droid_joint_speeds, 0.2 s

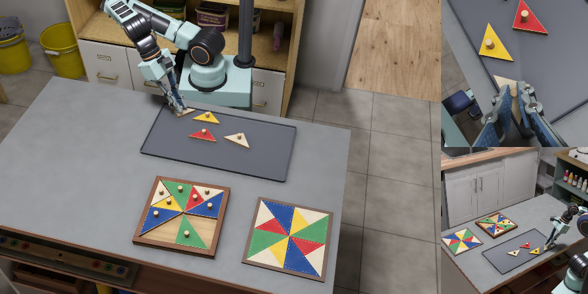R joints 111 76 125 133 139 -80 -31, 298 -65 38, 22 41 -88, 89 -46 1, 11. Torso joints 138. Camera 1375 163 1074, -66 -6 -75, -8 100 -1

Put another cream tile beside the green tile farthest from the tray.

[-0.02, -0.05, 0.10, -0.09, 0.09, -0.07, 0.01, 1.00, 0.000]
